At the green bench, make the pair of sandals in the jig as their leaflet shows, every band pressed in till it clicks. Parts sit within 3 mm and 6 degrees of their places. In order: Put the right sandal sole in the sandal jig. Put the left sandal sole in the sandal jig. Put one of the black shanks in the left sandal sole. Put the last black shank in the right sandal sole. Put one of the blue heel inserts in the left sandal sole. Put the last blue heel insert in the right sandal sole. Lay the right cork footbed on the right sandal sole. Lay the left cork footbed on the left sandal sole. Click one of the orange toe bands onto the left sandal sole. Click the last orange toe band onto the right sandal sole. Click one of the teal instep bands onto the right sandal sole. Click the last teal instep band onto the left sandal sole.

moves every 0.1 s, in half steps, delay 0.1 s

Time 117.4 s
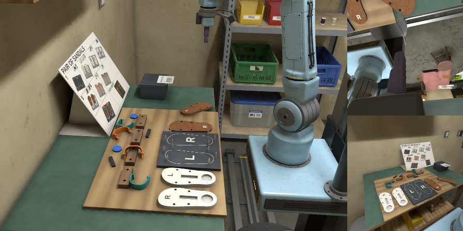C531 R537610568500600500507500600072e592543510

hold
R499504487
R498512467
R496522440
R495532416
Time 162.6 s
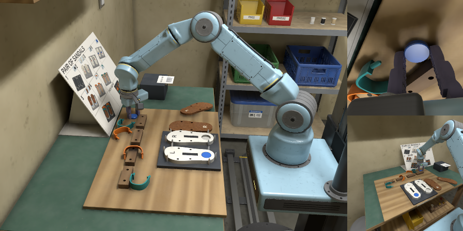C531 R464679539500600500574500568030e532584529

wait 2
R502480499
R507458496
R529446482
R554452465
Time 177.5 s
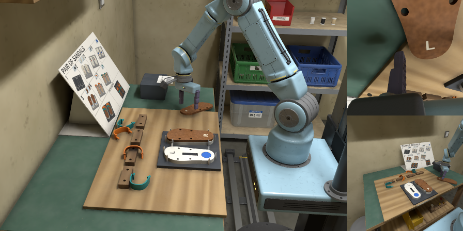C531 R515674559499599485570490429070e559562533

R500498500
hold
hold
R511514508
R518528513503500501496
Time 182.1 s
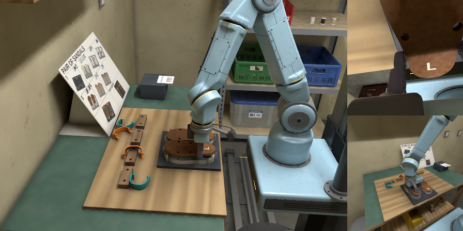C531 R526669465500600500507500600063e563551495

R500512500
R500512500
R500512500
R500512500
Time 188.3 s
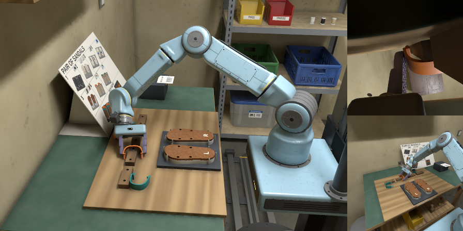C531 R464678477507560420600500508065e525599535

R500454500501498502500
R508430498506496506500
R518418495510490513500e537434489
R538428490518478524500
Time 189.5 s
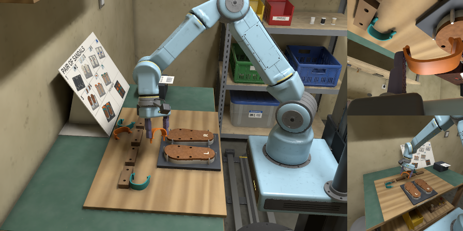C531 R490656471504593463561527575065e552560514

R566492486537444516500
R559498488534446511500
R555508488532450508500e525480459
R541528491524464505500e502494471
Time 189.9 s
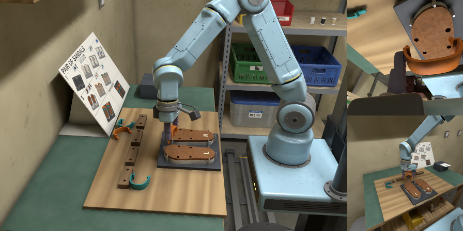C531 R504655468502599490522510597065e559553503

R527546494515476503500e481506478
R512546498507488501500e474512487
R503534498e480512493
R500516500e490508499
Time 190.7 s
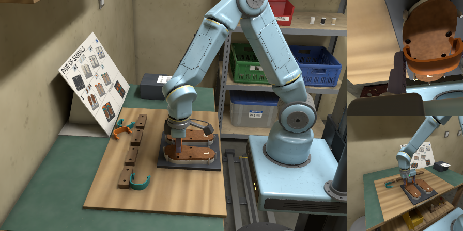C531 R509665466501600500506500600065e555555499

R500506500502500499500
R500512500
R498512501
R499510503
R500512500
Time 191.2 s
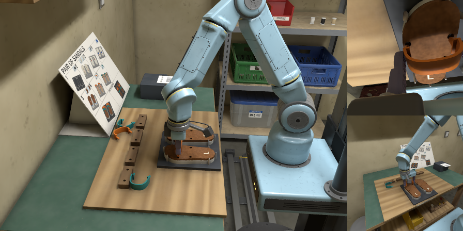C531 R509667467502600501506499600065e553556499

R500514500
R500514500
R500512500
R499508498
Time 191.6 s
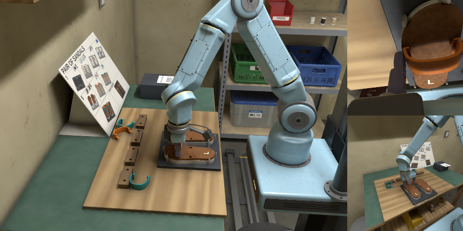C531 R509670467502600501506499600065e551557499

hold
R500500500
hold
hold
R500504500
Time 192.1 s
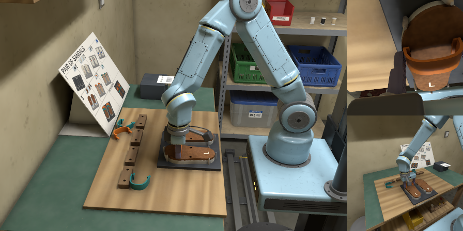C531 R509671466501600501506499600065e551558498

R500510500
R500512500
R500516500497500499500
R500520500496500500500
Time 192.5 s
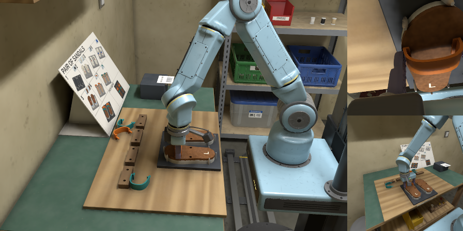C531 R509671466501600502506498600065e550558498

R500522500
R500522500
hold
hold
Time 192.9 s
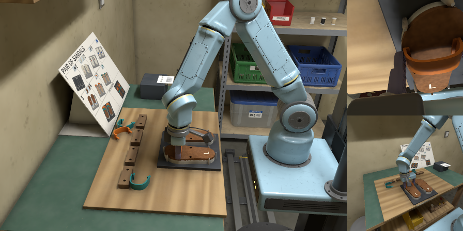C531 R508671466501600502506498600065e550558497

R500510500
R500500500497500499510
R500498500
hold
hold
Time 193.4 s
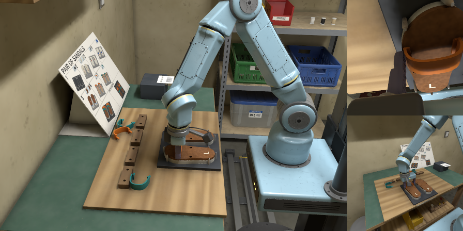C531 R508671466501600502506498600072e551558498

hold
R501500497
R502500495
R500500496
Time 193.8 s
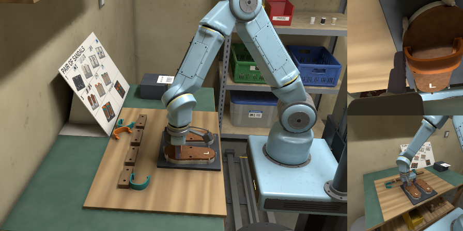C531 R509671466501600501506499600072e550558498

hold
hold
hold
R500482500
R500460500
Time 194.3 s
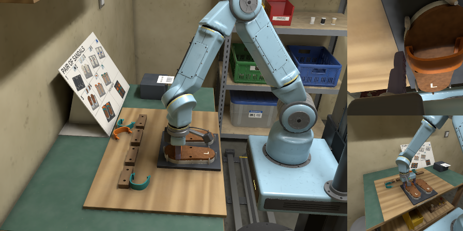C531 R509671466501600501506499600072e551557498

R495436503500502500500
R486424508500506500500
R463428523500516500500e526488518
R438446537500524500500
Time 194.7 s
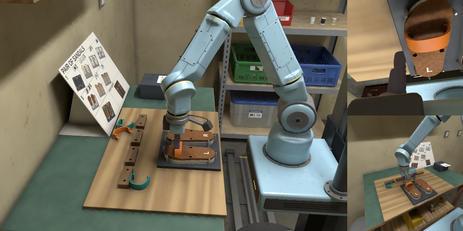C531 R506656467501600501510499599072e559553500

R420470549500530500500
R415484552500534500500
R411492554498536501500
R409494555498536501500
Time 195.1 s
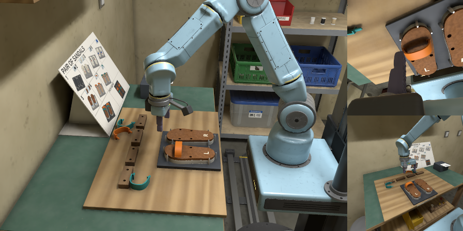C531 R489650478501600501533499594072e553557504

R411494554501536502500
R413496553501534502500
R413498553499534503500
R416502551498534501500
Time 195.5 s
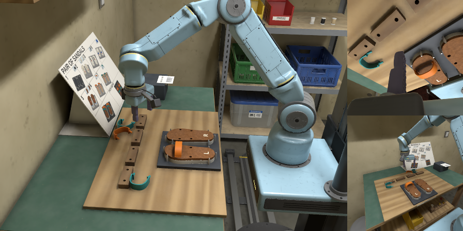C531 R468649491500600500559500580072e542565507

R428522543500528500500e447552516
R443546534501522502500
R468560520501514502500
R488560507
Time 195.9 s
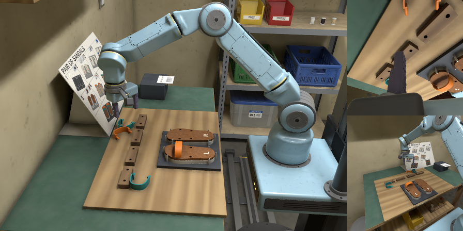C531 R456655499500600500572500570072e531576509

R498558501
R500552500
R500542500
R500528500
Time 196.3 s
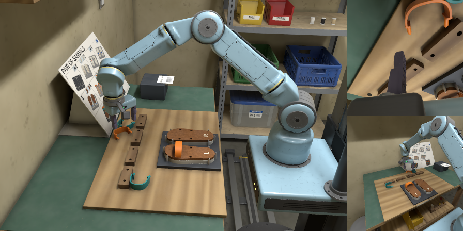C531 R455667499500600501572500569072e528580510

R502514499
hold
hold
hold
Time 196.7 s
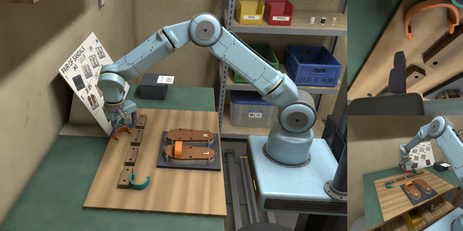C531 R456670499500600501572500569072e527581510

R489514513
R480526522
R483536523
R492532514
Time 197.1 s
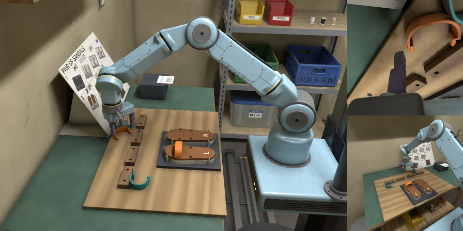C531 R453675502500600500572500569072e525585511

R496530509500500500500
R498524505
R501512502
hold
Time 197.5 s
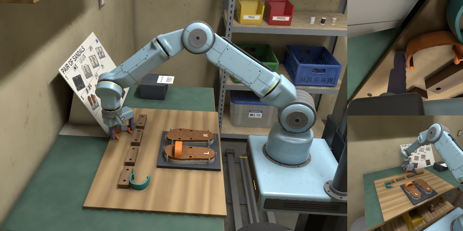C531 R452680504500600500572500569072e523588512

hold
R500500500500500500481
hold
hold
hold
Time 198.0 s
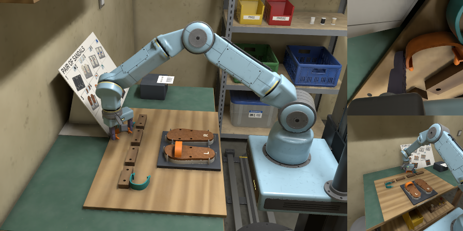C531 R452680504500600500572500569065e523588512

hold
hold
hold
hold
R502480499
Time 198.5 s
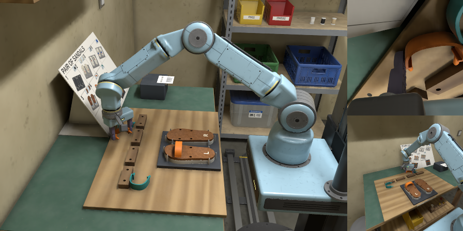C531 R452680504500600500572500569065e523588512

R506460503500502500500
R525440511500510500500
R548438524500520500500e550442516
R570450535500528500500
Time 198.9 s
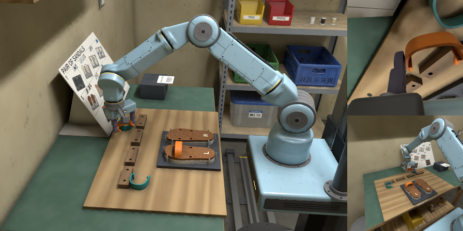C531 R458669506500600501578500563065e530579513

R582470541500534500500
R590482542500536500500
R591490543500536500500
R585504542499536498500
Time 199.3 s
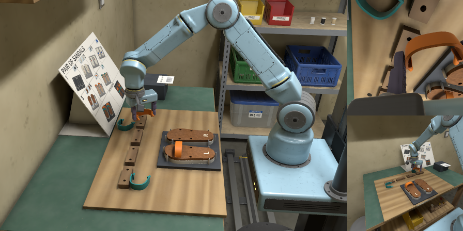C531 R476664515499600501591501541065e544566515

R576518538499532498500
R551538526500522500500
R528552514500512500500
R510548506
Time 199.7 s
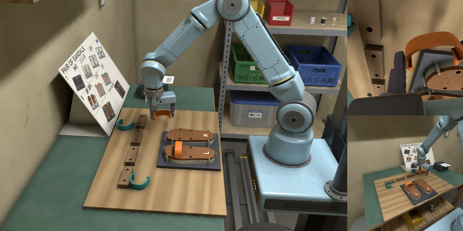C531 R488671521499600500597501524065e548563517

R504534503
R500522500
R500518500
R500514500
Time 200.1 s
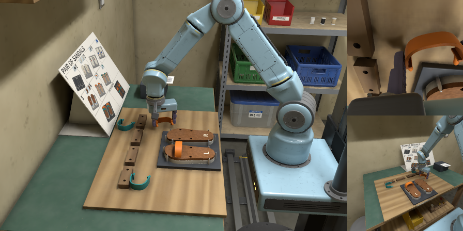C531 R489677521499600500597501524065e545566518

R500510500
R499508498
R499506498
R500504500
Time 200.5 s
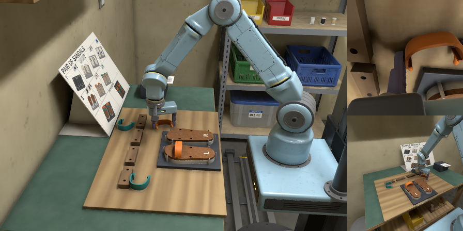C531 R489679521499600500597501524065e544567518

hold
hold
hold
R500500500500500500510
hold
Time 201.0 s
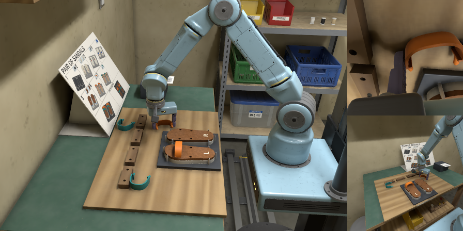C531 R489679521499600500597501524065e544567518

hold
hold
R497500499
R495500498
hold
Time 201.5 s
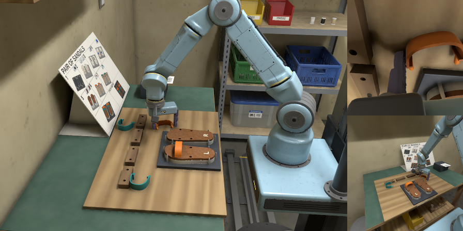C531 R488679521499600500597501524072e543567518

hold
hold
R500478500e512490505
R500460500e524482503
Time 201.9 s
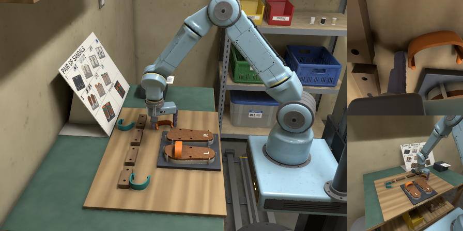C531 R488676521499600500597501524072e544566518

R501452502500494500500
R503458501497486499500
R505472502495472498500
R509490504490456499500
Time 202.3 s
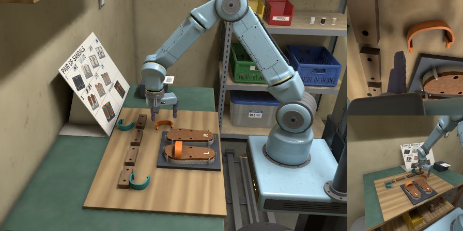C531 R489669521500600498594501535072e550563519

R508498507488440500500
R512498509487432501500
R513498507486428503500
R513498507485428506500e518514557
